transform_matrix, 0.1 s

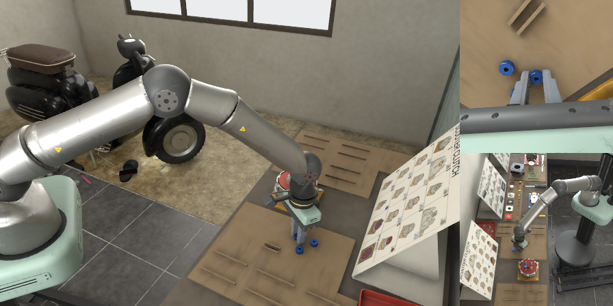R 669 -138 800, 0 -1 -100, -1 100 -1, 18. Base. Camera 289 -691 1506, 28 78 -56, 94 -35 -3
matrix: -1.000 -0.008 0.003 0.669 -0.008 1.000 -0.005 -0.138 -0.003 -0.005 -1.000 0.800; gripper: 0.018
base: 0.000 0.000 0.000

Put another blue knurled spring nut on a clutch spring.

matrix: -1.000 -0.008 0.004 0.669 -0.008 1.000 -0.005 -0.138 -0.004 -0.005 -1.000 0.811; gripper: 0.012
